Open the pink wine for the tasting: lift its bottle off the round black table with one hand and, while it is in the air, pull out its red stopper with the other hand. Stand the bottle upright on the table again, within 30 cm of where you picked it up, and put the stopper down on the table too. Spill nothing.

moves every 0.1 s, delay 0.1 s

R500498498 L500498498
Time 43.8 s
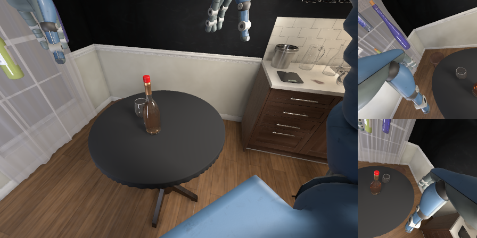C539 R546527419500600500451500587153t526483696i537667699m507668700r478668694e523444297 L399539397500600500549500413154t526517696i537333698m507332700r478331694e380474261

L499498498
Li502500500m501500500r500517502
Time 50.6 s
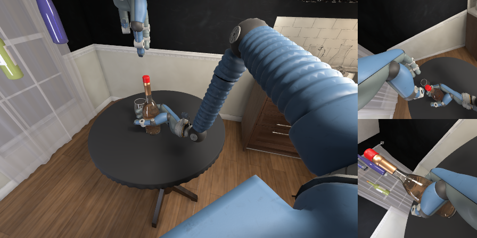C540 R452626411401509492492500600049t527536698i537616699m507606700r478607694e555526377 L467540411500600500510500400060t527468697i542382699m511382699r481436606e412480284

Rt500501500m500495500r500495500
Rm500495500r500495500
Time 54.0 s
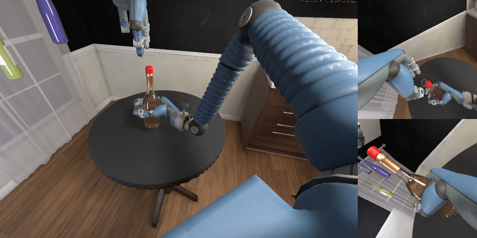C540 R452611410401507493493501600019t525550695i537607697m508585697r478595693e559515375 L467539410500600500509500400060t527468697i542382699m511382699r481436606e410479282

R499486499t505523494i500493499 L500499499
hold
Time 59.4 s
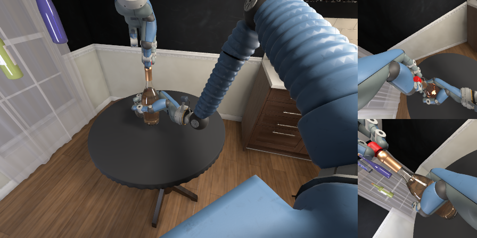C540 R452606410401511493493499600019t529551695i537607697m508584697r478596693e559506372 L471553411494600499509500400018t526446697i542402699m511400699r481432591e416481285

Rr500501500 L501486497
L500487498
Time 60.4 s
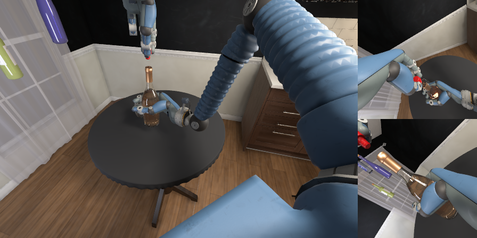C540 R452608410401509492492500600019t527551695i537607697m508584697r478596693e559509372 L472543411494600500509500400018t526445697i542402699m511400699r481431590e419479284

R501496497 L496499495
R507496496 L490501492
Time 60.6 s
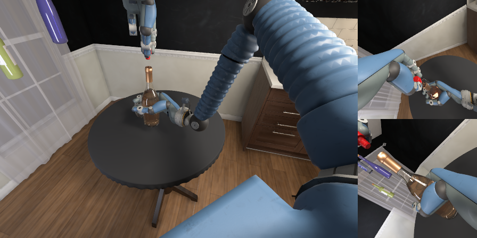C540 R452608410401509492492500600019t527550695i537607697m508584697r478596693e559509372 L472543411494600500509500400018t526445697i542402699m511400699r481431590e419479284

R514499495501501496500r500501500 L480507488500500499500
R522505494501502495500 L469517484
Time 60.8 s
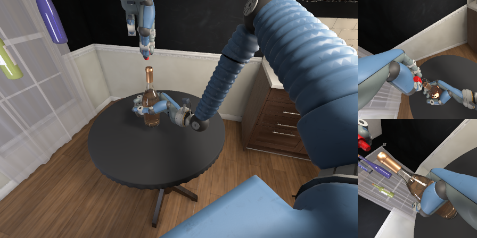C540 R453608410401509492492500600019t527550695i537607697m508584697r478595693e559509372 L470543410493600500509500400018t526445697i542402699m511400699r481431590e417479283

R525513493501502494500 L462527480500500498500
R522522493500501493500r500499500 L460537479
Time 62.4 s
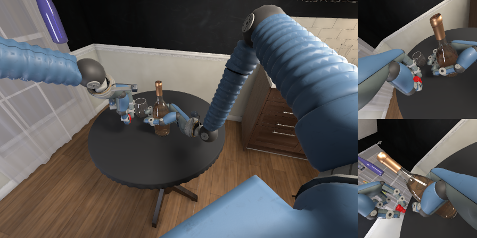C540 R464624408401515496496501600019t527550695i537607697m508584697r478596693e563518375 L441618397500600500509500400018t526445697i542402699m511400699r481431590e384499282

Rr500501500 L498557497
R499498498 L498546498e502538516
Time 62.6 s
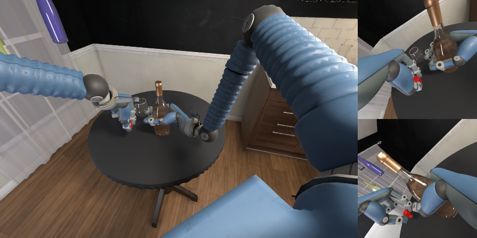C540 R464624408401515496496501600019t527550695i537607697m508584697r478595693e563518375 L441629396500600500509500400018t526445697i542402699m511400699r481431590e385504285

L499532498
Rr500499500 L500520498
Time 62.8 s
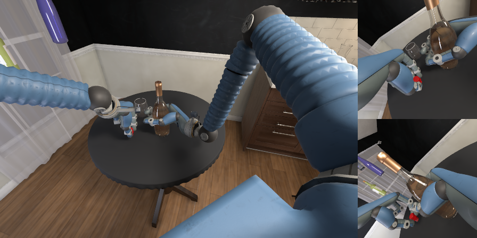C540 R464624408401515496496501600019t527550695i537607697m508584697r478596693e562519375 L441636396500600499509499400018t526445697i542402699m511400699r481431590e385510287

R500497498 L500513498
L500508498
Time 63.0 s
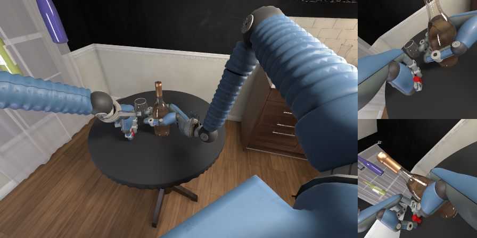C540 R463624407401515495496501600019t527550695i537607697m508584697r478596693e562519375 L441641396500600500509500400018t526445697i542402699m511400699r481431590e384514288

Rr500501500 L500504498
R500497499
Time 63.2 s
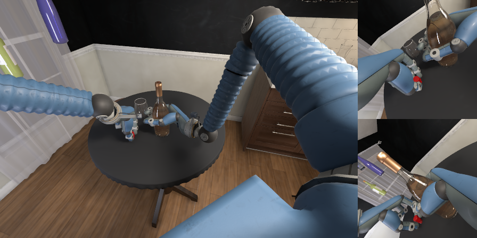C540 R463624407401515495496501600019t527550695i537607697m508584697r478595693e562519376 L441643396500600500509500400018t526445697i542402699m511400699r481431590e385515289

hold
hold
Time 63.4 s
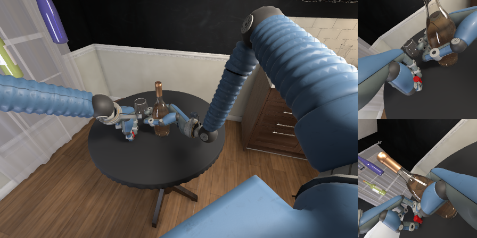C540 R463624408401515495495501600019t527550695i537607697m508584697r478596693e562519376 L441643396500600500509500400018t526445697i542402699m511400699r481431590e385516289

R500499499500500500500t502513497i500495499m500497499r500499500 L499499498t502482494i498509497m499509496
Rt500502500i500499500m500499500r500499500 Lt500497499i500502499m500502499
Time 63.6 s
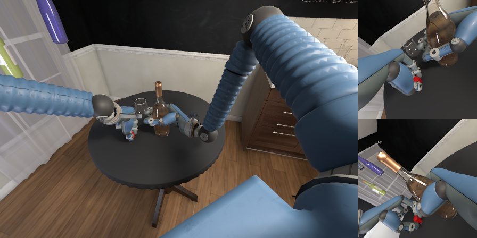C540 R463624408401515496496501600019t527550695i537607697m508584697r478596693e562519376 L441643396500600500509500400018t526445697i542402699m511400699r481431590e385516289

Rt500499500i500501500m500501500r500501500 Lt500501500i500499500m500499500
Rt500499500i500503500m500503500r500504500 Lt500502500i500497500m500497500
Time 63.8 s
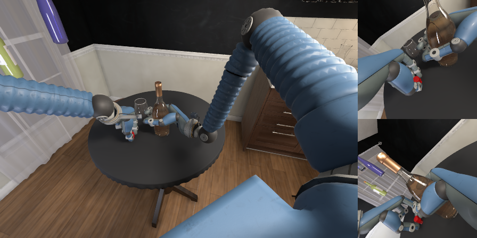C540 R463624408401514496496500600023t527547696i537607697m507584697r478596693e562520376 L441643396500600500509500400020t526447697i542402699m511400699r481431590e384516290

Rt500499499i500504500m500504499r500505500 Lt500503500i500496500m500496500
Rt500496500i500507501m500510501r500509500 Lt500507500i500494500m500494500r500501502
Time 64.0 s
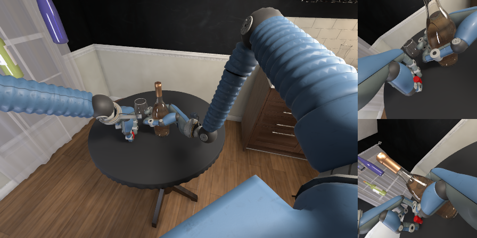C540 R463624408401514496496500600027t527545696i537609697m507586697r478598693e562520376 L441643397500600500509500400024t526448698i542400699m511398699r481431590e385516290

Rt500483501i500520502m500523501r500519500 Lt500516500i500486500m500487500r500502508
R501499499500499500500t500470502i500526502m500530502r500526501 Lt500515500r500502508
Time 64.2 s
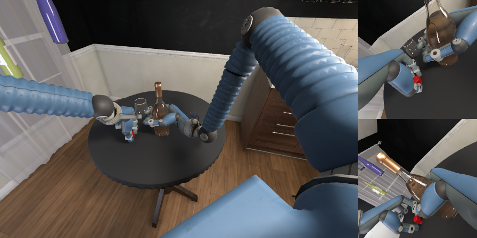C540 R463625408401515496496500600035t526542696i537614698m507593698r478604693e562520376 L441643397500600500509500400032t526453698i542395699m511394699r481432592e385516290

Rt500467501i500528501m500531502r500521501 Lr500501509
Rt500474501i500525501m500532502r500526500 L500498498m500499500r500502508
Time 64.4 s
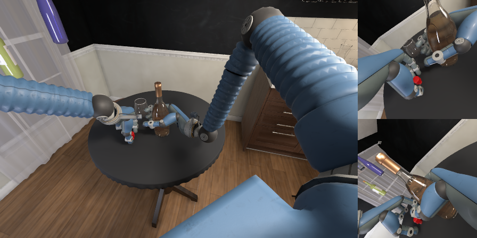C540 R463625408401515495496500600076t526522698i537634700m507614699r478623694e562519376 L441643396500600500509500400052t526464698i542386699m511385699r481434598e385516290

Ri500516500m500524501r500521500 Lr500502506
Rt500495500i500506499m500517499r500516499 Lr500501504
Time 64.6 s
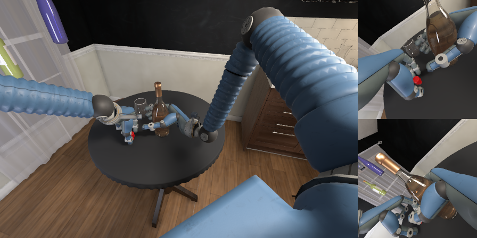C540 R464625408401515495495500600104t526508698i537647700m507629700r478632694e562520376 L441643396500600500509500400055t526465697i542385699m511384699r481434603e385516290

Ri500498499m500508499
Ri500496500
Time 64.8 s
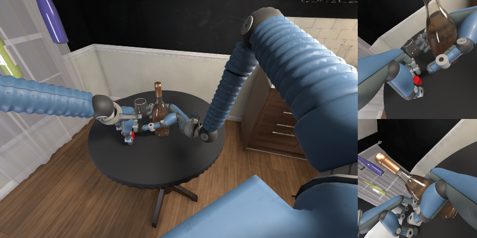C540 R463625408401515495495500600120t526503698i537653700m507645700r478647694e562520376 L441643396500600500509500400055t526466698i542385699m511385699r481436606e385516290

R502498498i500495500 L500497498
R509498498 L500492498
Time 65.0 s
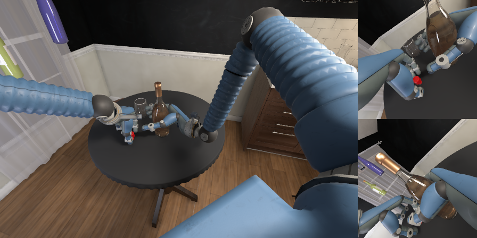C540 R463625408401515495495501600119t526503698i537650700m507646699r478648693e562520376 L441643396500600500509500400055t526466698i542385699m511385699r481435606e385516290

R518498499 L500484498
R530497500i500499500 L500474498
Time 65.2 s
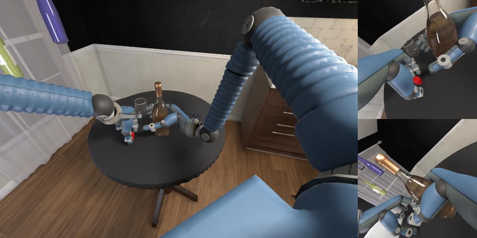C540 R465625408401515495495501600118t526503698i537647699m507646699r478648693e563519376 L441642396500600500509500400055t526466698i542385699m511385699r481435606e385515289

R541495501 L500465498
R552494501e529494497 L500458498
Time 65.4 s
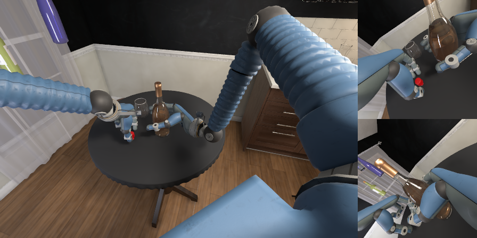C540 R469625408401515495495500600118t526503698i537647699m507646699r478648693e566519376 L441639397500600501509501400055t526466698i542385699m511385699r481435606e385513288

R558491501e531492496 L500453498
R560487502 L499454498e500482492
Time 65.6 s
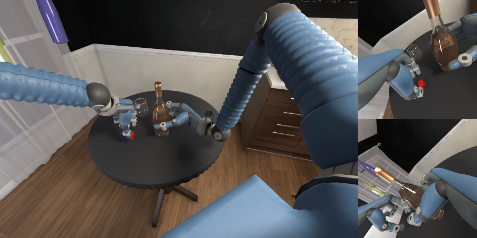C540 R480623409401515495495501600118t526503698i537647699m507646699r478648693e572517375 L441630396500600501509501400055t526466698i542385699m511385699r481435606e384508287

R558482502 L499460498e500486494
R552479501 L499471498e500494497
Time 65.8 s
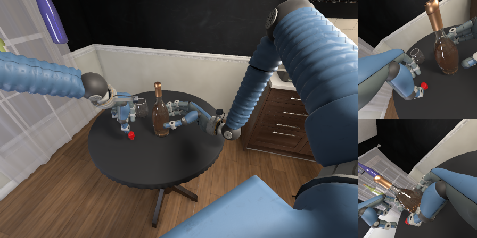C540 R491621409401515495495501600118t526503698i537647699m507646699r478648693e578515374 L441622397500600501509501400055t526466698i542385699m511385699r481435606e384503285

R542478501 L500481498
R529480501
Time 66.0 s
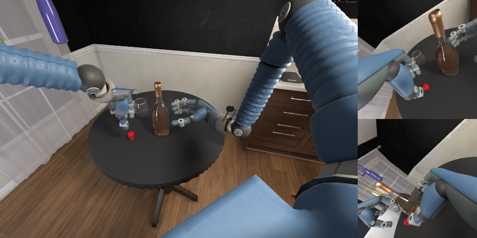C540 R500618410401515495495501600118t526503698i537647699m507646699r478648693e584511372 L440617397500600501509501400055t526466698i542385699m511385699r481435606e383500283

R518484500 L499496498
hold
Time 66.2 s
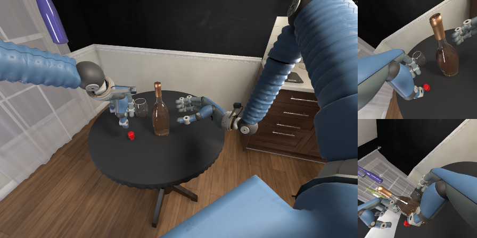C539 R505615410401515495495501600118t526503698i537647699m507646699r478648693e588507370 L441616397500600500509500400055t526466698i542385699m511385699r481435606e383499283

hold
hold
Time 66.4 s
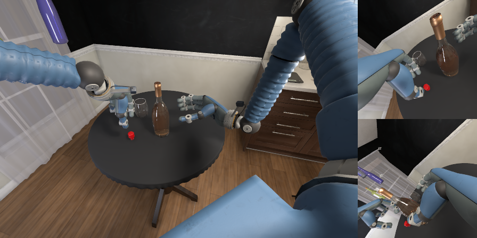C540 R507613410401515495495501600118t526503698i537647699m507646699r478648693e589505369 L440616397500600500509500400055t526466698i542385699m511385699r481435606e383499282

hold
hold
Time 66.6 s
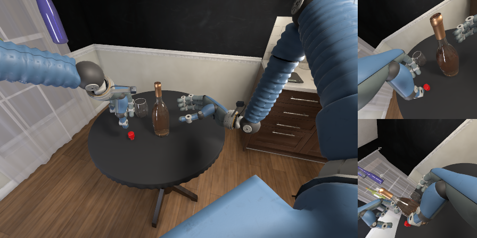C540 R507614410401515495495501600118t526503698i537647699m507646699r478648693e589505369 L440616397500600500509500400055t526466698i542385699m511385699r481435606e383499282

hold
hold
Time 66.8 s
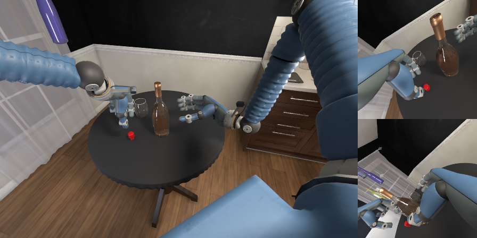C540 R507614410401515495495501600118t526503698i537647699m507646699r478648693e589506369 L440616396500600500509500400055t526466698i542385699m511385699r481435606e383499282

hold
hold
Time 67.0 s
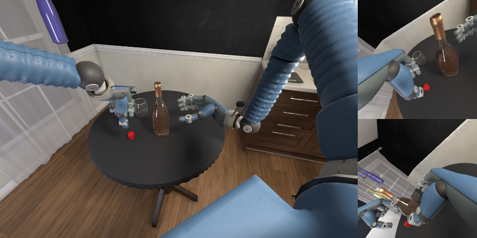C540 R507614410401515495495501600118t526503698i537647699m507646699r478648693e589506369 L440616396500600500509500400055t526466698i542385699m511385699r481435606e383499282

hold
hold
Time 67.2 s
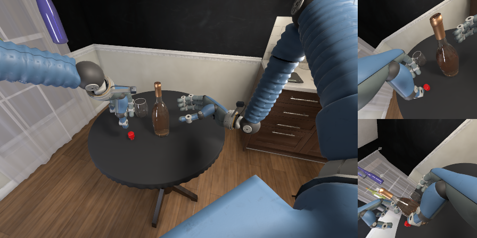C540 R507614410401515495495501600118t526503698i537647699m507646699r478648693e589506369 L440616396500600500509500400055t526466698i542385699m511385699r481435606e383499282

hold
hold
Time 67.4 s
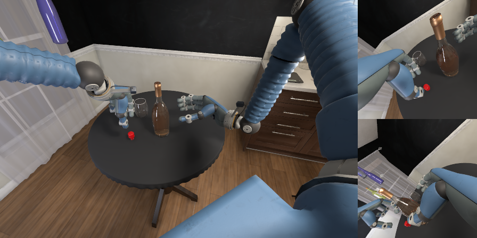C540 R507614410401515495495501600118t526503698i537647699m507646699r478648693e589506369 L440616396500600500509500400055t526466698i542385699m511385699r481435606e383499282

done
